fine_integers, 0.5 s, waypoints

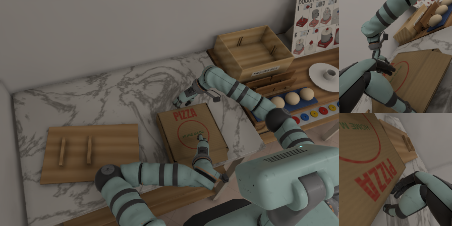R 619 -66 55, 17 -1 -98, 2 100 -1, 24, tips 13 21 104, 18 57 106, 4 57 105. L 382 -33 85, 28 -14 -95, -86 40 -32, 81, tips 12 10 103, 18 -89 104, 3 -90 106. Base. Camera 35 320 1009, 49 -28 -83, -37 -92 9
61864,-6645,5498,349,29661,-120,2397,1289,2087,10426,1789,5741,10566,377,5747,10529,38188,-3328,8544,-15872,24837,-4152,8060,1223,999,10339,1796,-8900,10393,349,-8994,10565,0,0,0

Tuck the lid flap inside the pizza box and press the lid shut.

61702,-6662,5465,477,29669,-128,2415,1297,2070,10428,1785,5742,10466,378,5753,10526,37322,-3233,5850,-15381,24197,-4825,8028,1332,1203,10262,1790,-8904,10391,350,-8990,10570,3,-1,0
